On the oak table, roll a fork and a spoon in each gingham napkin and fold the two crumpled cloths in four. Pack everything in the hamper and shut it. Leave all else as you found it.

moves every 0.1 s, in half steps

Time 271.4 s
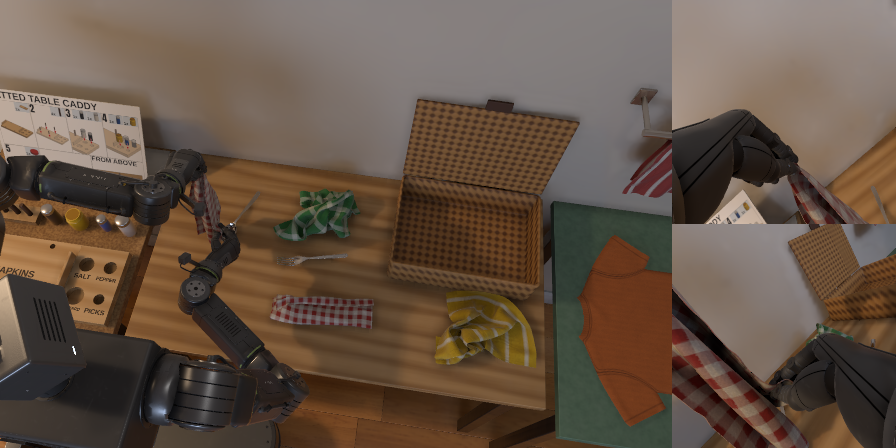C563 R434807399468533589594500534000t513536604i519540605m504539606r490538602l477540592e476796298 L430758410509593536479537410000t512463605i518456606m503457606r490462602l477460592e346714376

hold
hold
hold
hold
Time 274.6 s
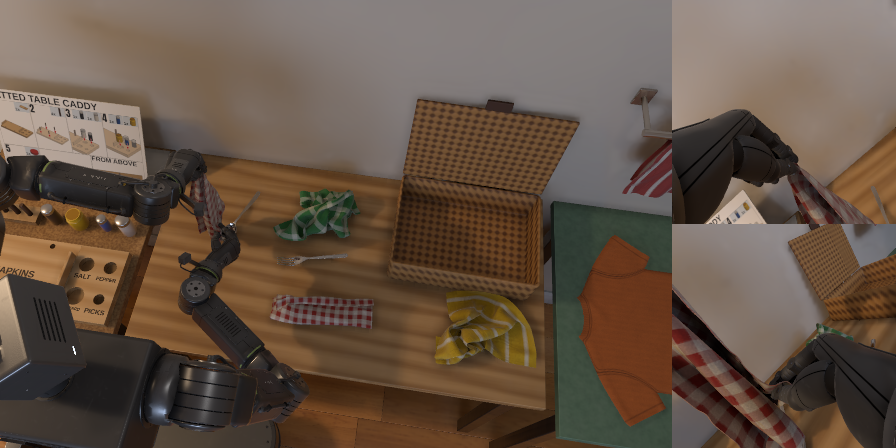C563 R434807399468533589594500534000t512536604i519541605m504540607r490538602l477540592e476796298 L430758410509593536479537410000t512463605i518456606m503457606r490462602l477460592e346714376

hold
hold
hold
hold
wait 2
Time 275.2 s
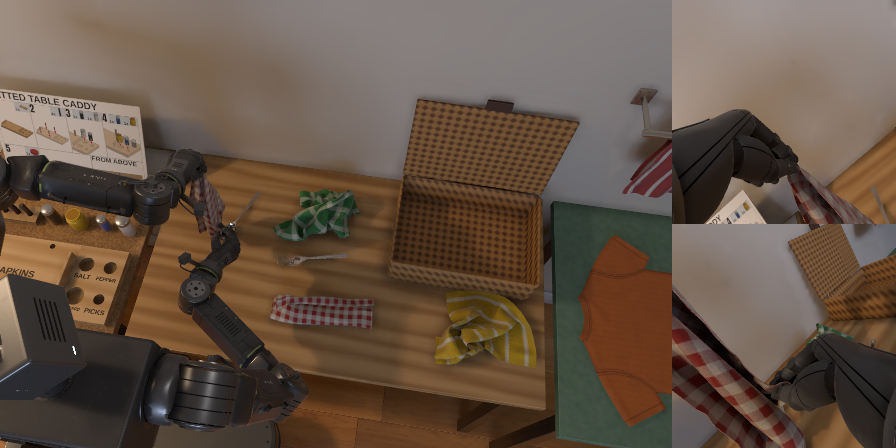C563 R434807400468533589594500534000t512536604i519541605m504540607r490538602l477540592e476796298 L430758410509593536479537410000t512463605i518456606m503457606r490462602l477460592e346714376

hold
hold
hold
hold
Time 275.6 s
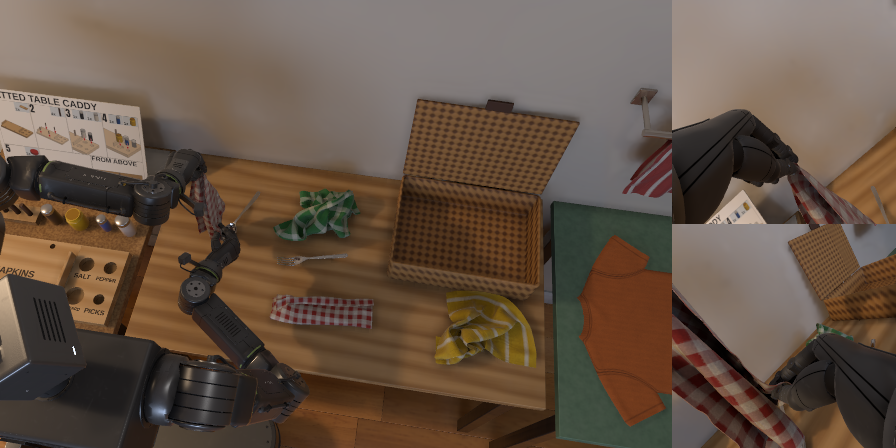C563 R434807399468533589594500534000t512536604i519541605m504540607r490538602l477540592e476796298 L430758410509593536479537410000t512463605i518456606m503457606r490462602l477460592e346714376

hold
hold
hold
hold
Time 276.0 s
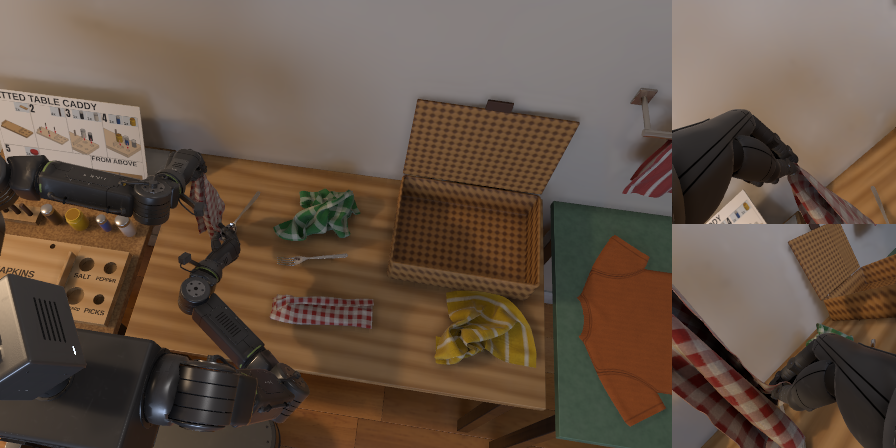C563 R434807399468533589594500534000t512536604i519541605m504540607r490538602l477540592e476796298 L430758410509593536479537410000t512463605i518456606m503457606r490462602l477460592e346714376

hold
R502496498500496496500 L494502496e498490498
R504494498502492490500 L488506495502502500500e492490498
R506488496501486484500 L480512493e482494499
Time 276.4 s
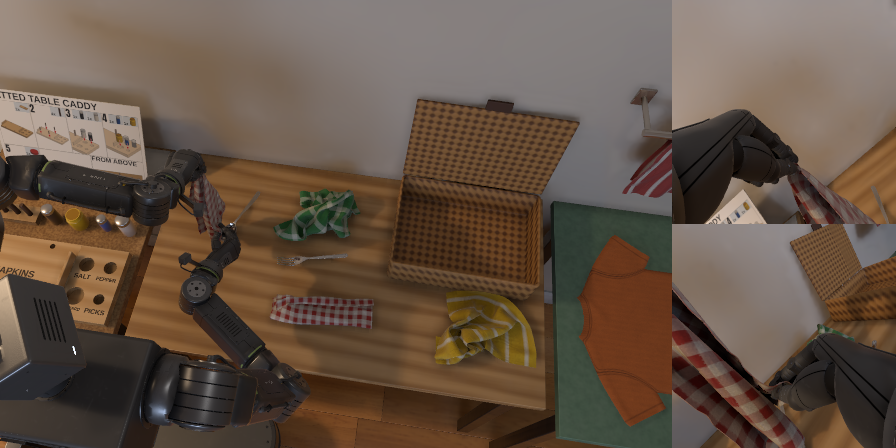C563 R434807399467534588594498535000t512536604i519541605m504540607r490538602l477540592e477796298 L430759410509593537479538410000t512463605i518456606m503457606r490462602l477460592e346713376

R508486496503482478500 L476518491502504500500e476502499
R508484496503480476500 L472522491
R510482496503480474500 L470522491502504500500
R510482496503478474500 L470522491502504500500
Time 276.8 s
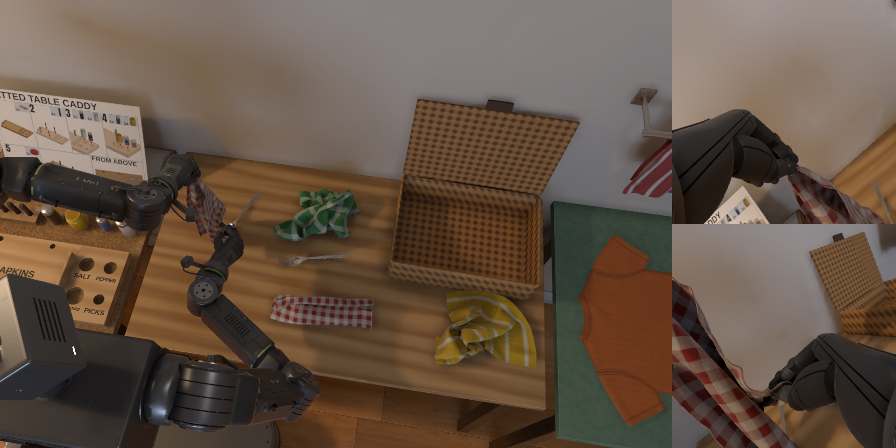C563 R435805399463537585589487544000t512537604i519541605m504541607r490538602l477540592e483793298 L426762409510592537477539411000t512463605i518456606m503457606r490462602l477460592e342714376

R510482496503478472500 L470522491502504500500
R510482496503478474500 L470522491502504500500
R510482496503478474500 L470520491502504498500
R510482496503478474500 L470520491502504498500
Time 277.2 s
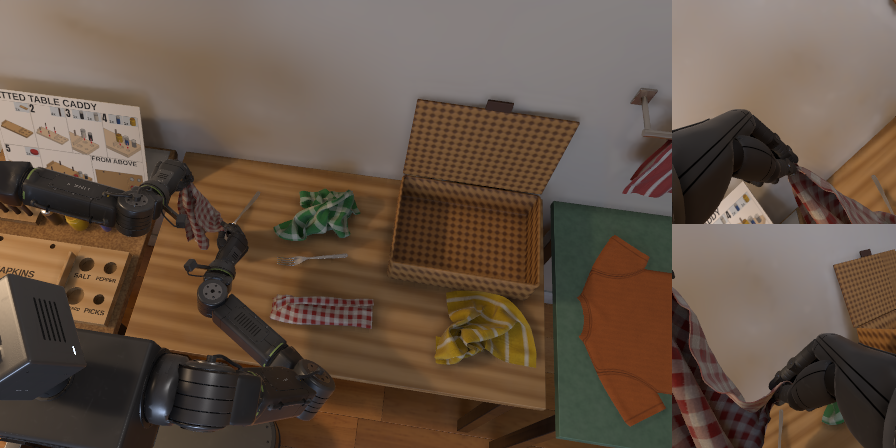C563 R437802398459542581580473554000t512537604i519541605m504541607r490538602l477540592e491790299 L421765408511592538475540412000t512463605i518456606m503457606r490462602l477460592e337716376

R510482496503478474500 L470522491502504498500
R510482496503478474500 L470522491502504500500
R508482496503480474500 L470522491502504500500e472506493
R508482496505478474500e540468510 L470522491502504500500
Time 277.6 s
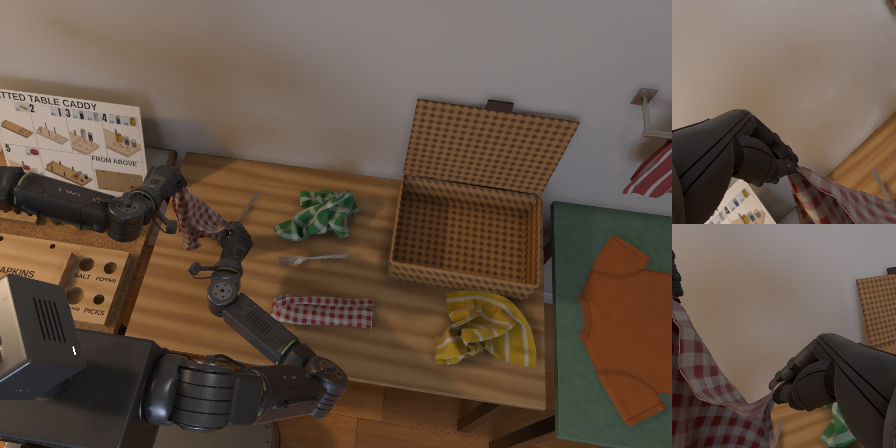C563 R438800398456547577568462563000t512538604i519541605m504541607r490538602l477540592e498785299 L417769407512591539473541413000t512463605i518456606m503457606r490462602l477460592e331718375

R508482496505478472500e538466508 L470522491
R510480496503478472500e538460508 L470520491502504500500
R510482496503480474500e536462506 L470522491504504500500
R508482496503480474500 L470522491
